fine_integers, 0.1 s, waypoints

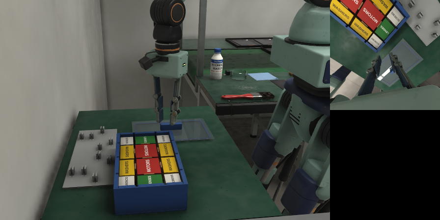R 438 22 861, 0 0 -100, 85 -53 0, 30. Camera 530 822 1217, -10 -92 -39, -99 11 0
43848,2172,86118,27486,15146,61,3015

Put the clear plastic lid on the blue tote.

42076,-4257,85032,31188,3697,85,3016
